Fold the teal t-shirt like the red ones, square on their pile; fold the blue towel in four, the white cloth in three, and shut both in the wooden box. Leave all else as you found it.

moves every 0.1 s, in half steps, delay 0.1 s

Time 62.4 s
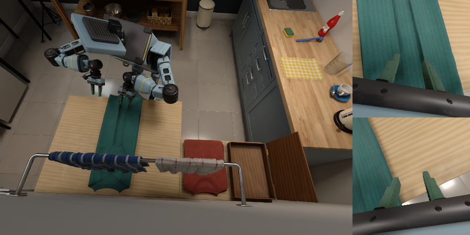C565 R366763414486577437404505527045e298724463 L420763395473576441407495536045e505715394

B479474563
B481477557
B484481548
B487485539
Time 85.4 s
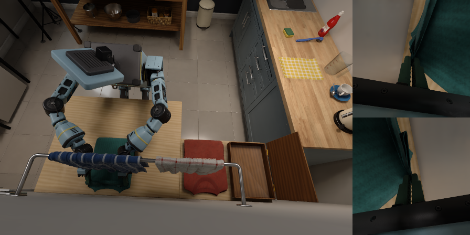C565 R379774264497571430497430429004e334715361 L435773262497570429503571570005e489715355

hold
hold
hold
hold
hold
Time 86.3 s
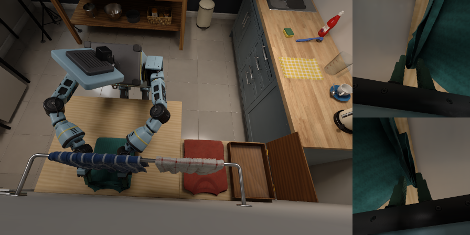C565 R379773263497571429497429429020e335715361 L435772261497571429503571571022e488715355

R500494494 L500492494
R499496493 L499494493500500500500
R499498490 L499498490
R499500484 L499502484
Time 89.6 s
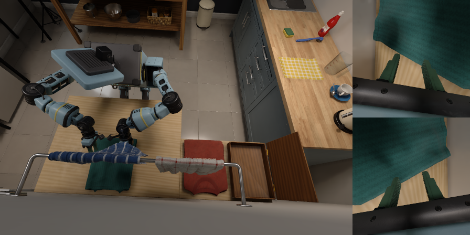C565 R382763307498582443497443418044e317696371 L435763305498582443503557582045e505697364

R509504575530500500500e493492507 L498502575528500499500
R505504571528500499503e493494507 L498506572528500499500
R502504565526500498500e494494505 L500506565527500500500
R503506560524500500500 L501508561524500500503
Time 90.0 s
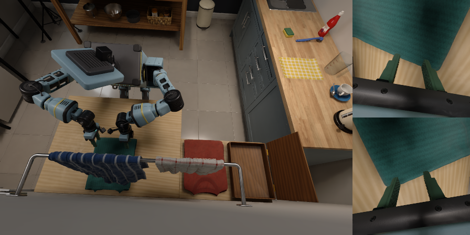C565 R383763325499593464497464407047e316694373 L434763323498593464503536593045e507695366

R506506551520500498500 L500508551520500498500
R504508543516500499500 L501510543517500498500
R500504524510500499500 L500506524510500499500
R500502508 L500502508
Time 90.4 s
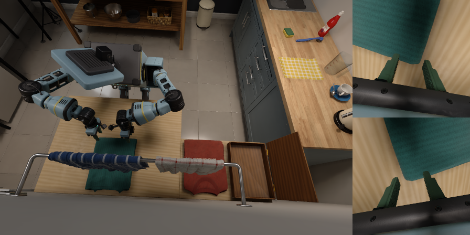C565 R384764335499597476497476403047e314694374 L435764333499597476504524597048e508695366

hold
R500500500
hold
hold
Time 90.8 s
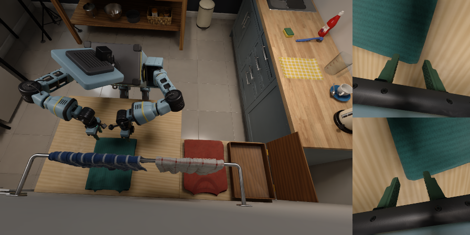C565 R384765336500597477497477403047e314694374 L435765334499597477503523597048e509696366

hold
hold
hold
hold
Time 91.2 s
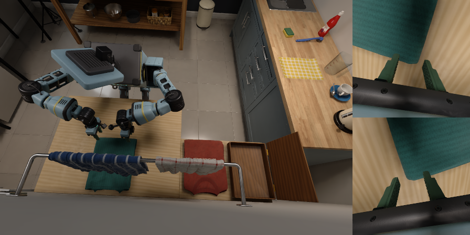C565 R384764336500597477497477403047e314694374 L435765334499597477504523597048e509696366

hold
hold
hold
hold
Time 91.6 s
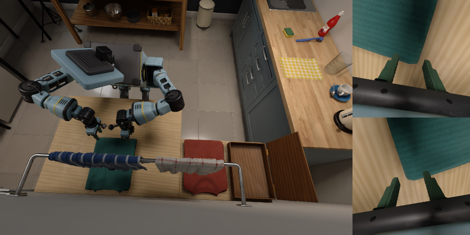C565 R384764336500597477497477403047e314694374 L435765334499597477504523597048e509696366

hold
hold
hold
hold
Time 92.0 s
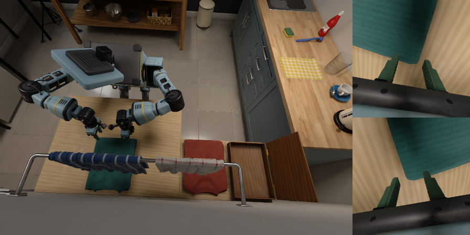C565 R384764336500597477497477403047e314694374 L435765334499597477504523597048e509696366

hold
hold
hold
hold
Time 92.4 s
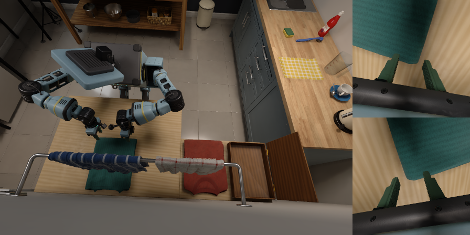C565 R384764336500597477497477403047e314694374 L435765334499597477504523597048e509696366

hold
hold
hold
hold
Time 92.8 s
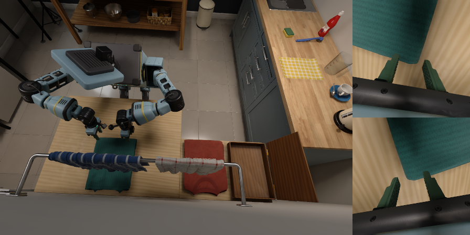C565 R384764336500597477497477403047e314694374 L435765334499597477504523597048e509696366

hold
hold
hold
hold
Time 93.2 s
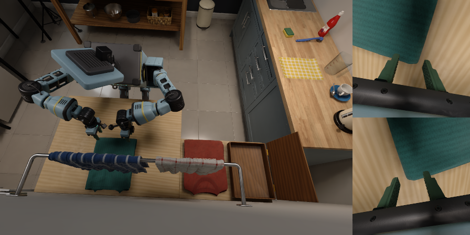C565 R384764336500597477497477403047e314694374 L435765334499597477504523597048e509696366

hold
R500502500 L500502500
R500510500 L500508500
R501518499 L501518499
R500526497 L501526499
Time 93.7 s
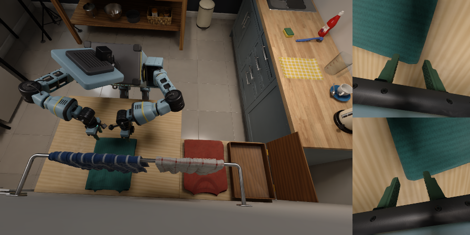C565 R384765336500597477497477403047e314695374 L435765334499597477503523597048e509696366

R500530497 L501528499
R500534500501500501500e509510492 L500532500
R500534500e509510492 L500534500503500500500
R500532497e505512493 L500532497
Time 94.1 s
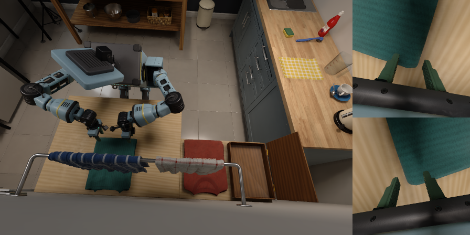C565 R384772335499597478497478403047e315697372 L435771334499597477504523597048e508699365

R500532497 L500530497
R500528497 L501526499
R500522500 L500520500e497504497
R500512500 L500512500
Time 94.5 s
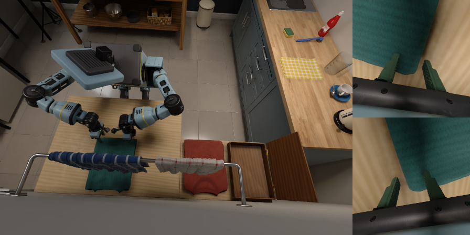C565 R384778335499598478497478403047e316700370 L435778333499598478504522598048e508703364

R500504500
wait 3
L500500500
hold
R500502500 L500502500
L500504500
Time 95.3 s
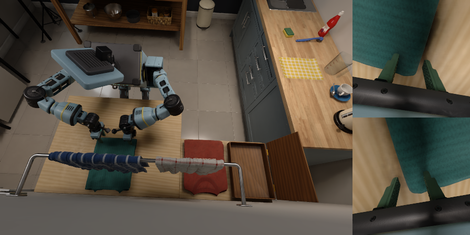C565 R384780335499598478497478403047e316701370 L435779333499598478503522598048e507703363

R499504499 L500506500
R500506497 L500506497
L500506497
R500506500
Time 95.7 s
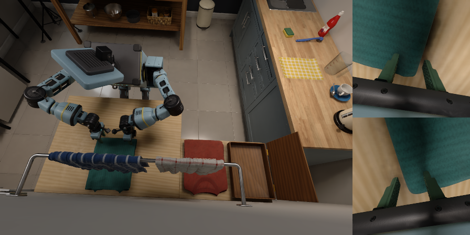C565 R384781335499598478497478403047e316702370 L435780333499598478504522598048e507703363

R500506500 L500504500
R500506500500500500495 L499506499500500500494
R500504494 L500506497
R499504493500500500493 L500504494500500500492
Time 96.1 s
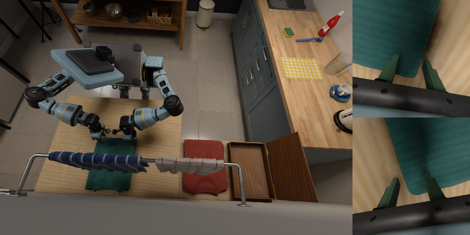C565 R384782335499597478497478403043e316702370 L435781333499598478504522598044e507704363

R500502492 L500502492
R500502492500500500492 L500502492500500500491
R500502492 L500502492
R499500493500500500493 L499504493500500500494
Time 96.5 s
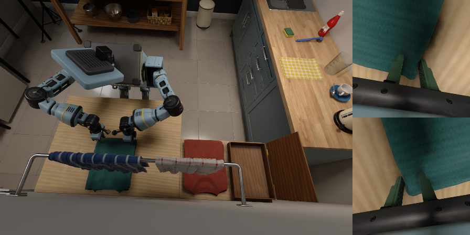C565 R384782333499597478497478403029e317703369 L435781331499598478504522597029e507704363

R499500493 L499504493
R499504490500500500493 L500504492500500500491
R500504492 L500504492
R499502493500500500491 L500504492500500500492
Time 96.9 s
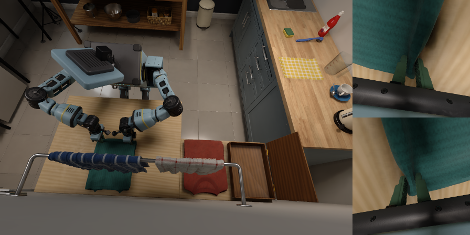C565 R384782332499597478497478403017e317703369 L435781330499597478504522597017e507705362

R499502493500500500491 L499502493500500500492
R498504491500500500494 L499504493500500500494
R499504493501500501494 L500504494501500499494
R499504496501500501495 L502506496501500499495
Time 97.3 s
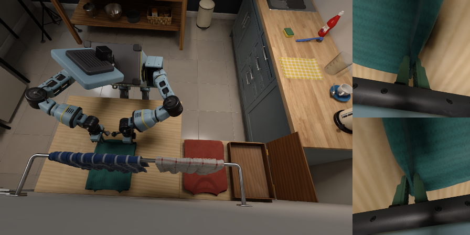C565 R384781330499597477497477403010e317703369 L435781328499597477504523597009e506705362

R499506499500500500495
R499506499500502500495
hold
hold
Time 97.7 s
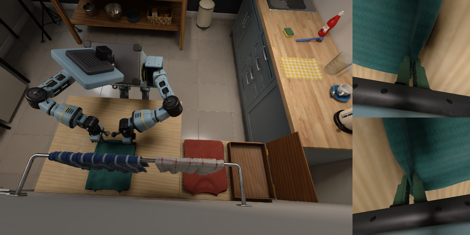C565 R384781330499597477497477403009e317703369 L435781328499597478504522597008e506705362

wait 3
R500494500 L503494500
R499482501 L501482501
R500474503 L503474503500500500500
R501470504 L501468504
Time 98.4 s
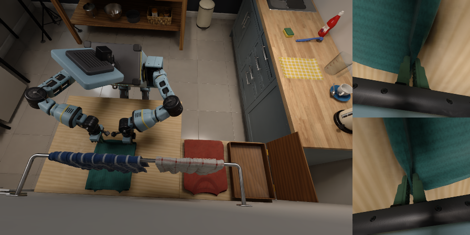C565 R384779330499597478496478403008e317702369 L435779328499598478504522597007e506704363

R500464506 L500462506
R498460507 L500460506
R500458508 L500460506
R500456508501500499500e497478511 L501458507
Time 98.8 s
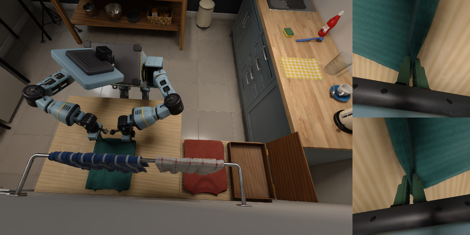C565 R384772331499597478496478403007e316699371 L435772329499598478504522597007e508701364

R500454508e496474514 L501454510503500500500e501474510
R499452511503500500500e496474514 L500450508e502472511
R499450514 L500450508e502474511
R499452514 L499452511501500499500e502476511
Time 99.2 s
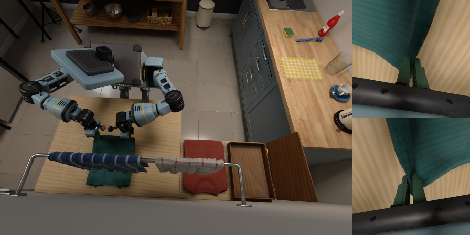C565 R384762333499598479496479402007e315694374 L435762331499598479504521598007e508696366

R499450514503500500500 L499448511503500500500e502478511
R499446511 L499446511503500500500e502478511
R500444508e494490508 L499444511
R500444506501500501500e496500501 L499446511501498499500e501488507
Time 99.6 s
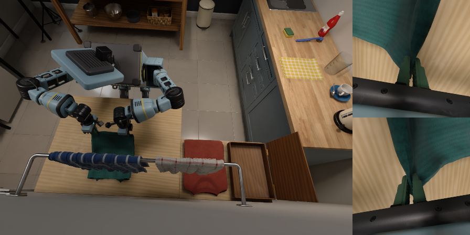C565 R384753336499598480496480402007e314689377 L435752333499598480504520598007e509691369

R497446503503496500500 L499446511503496500500e499498501
R499442499503492500500 L498444510504494499500e496494501
R499440499503492500500e501498499 L497440511503492500500e492496500
R496442498503492500500e502504496 L495440513503490500500e490494498
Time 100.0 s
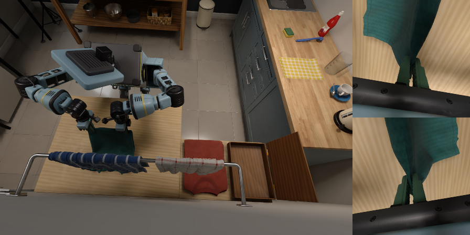C565 R384739337500598482499482402007e314687378 L434738336500598482501518598007e509689370

R493444495504492502500 L495444510504490499500e486484502
R493442495504492502500 L492444510504492499500e484476506
R493444495503492500500 L492446512503492500500e484474509
R493450495503490500500 L492450512503492500500e485474511
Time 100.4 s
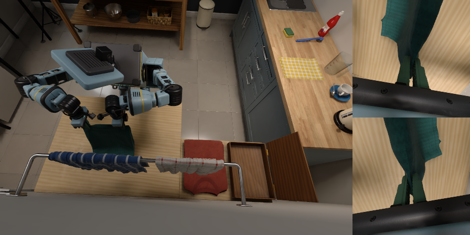C565 R383728336500599485504485401007e315686378 L433728338501599484495516599007e506686370

R492454494503488500500 L491454511503490500500
R493456493501488501500 L491456511503488500500
R492460491501486501500 L491460511503484500500
R492462488503484500500 L488462511504484502500
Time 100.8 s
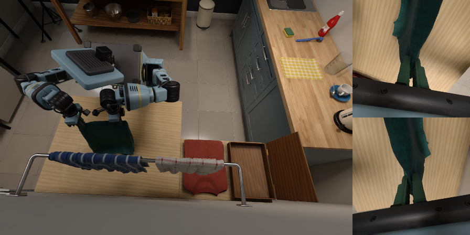C565 R381716335502599487513487402007e317683379 L431716341502599487487513598007e502680372

R491466487503484500500 L485468511504484502500
R491470487501484501500 L487470509503484500500
R492472485501486501500 L485472511503486500500
R492474485501488501500 L485474511501488501500
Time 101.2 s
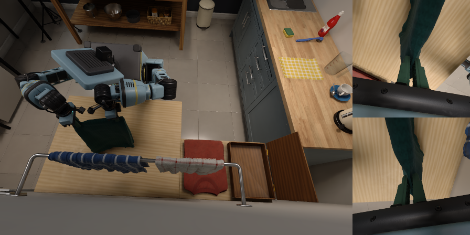C565 R379708332503599489525489404007e319682378 L429708343502599490475511596007e498677373

R492478485501488501500e514484504 L485476508501488501500
R492482485501488501500e513484505 L485480508503488500500
R494484487501490501500e513490502 L488484508503490500500
R495486488503490500500e511496498 L490486507500492500500
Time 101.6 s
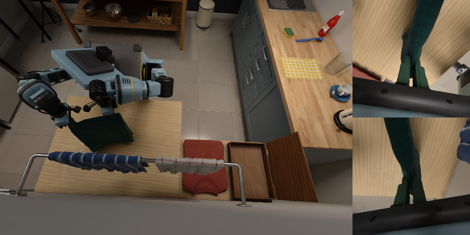C565 R378703329503600491533490406007e322680379 L425703345503600491467509594007e493674374

R496490493 L494490503500494500500
L499496501
hold
hold
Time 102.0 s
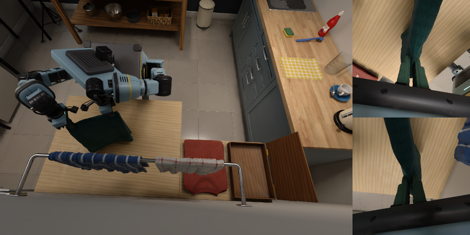C565 R377701327503600492537492408007e323679378 L424701346503600492463509593007e492672375

hold
hold
hold
hold
